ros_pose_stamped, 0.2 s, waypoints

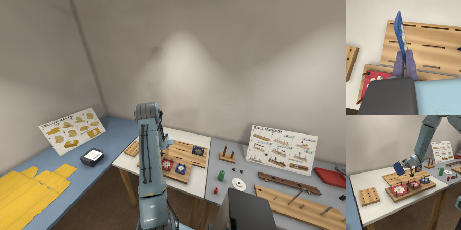R 273 -554 160, 13 -79 -60, -96 -26 13, 6. Base. Camera -30 99 817, 30 -82 -50, -94 -34 0
pose: {position: {x: 0.2725, y: -0.5541, z: 0.1597}, orientation: {x: 0.730, y: -0.519, z: 0.315, w: 0.315}}
gripper: {position: 0.0057}
base: {forward: 0.0000, left: 0.0000, turn_left: 0.000}

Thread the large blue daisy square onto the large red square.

pose: {position: {x: 0.2941, y: -0.5137, z: 0.1523}, orientation: {x: 0.752, y: -0.421, z: 0.282, w: 0.421}}
gripper: {position: 0.0000}
